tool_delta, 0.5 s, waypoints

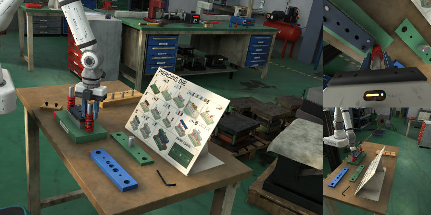R -216 548 1221, 0 100 1, 98 0 -20, 34. Base. Camera 652, 4 37 93, 99 -11 0

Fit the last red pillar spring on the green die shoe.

R500500506500501500512 B500500501
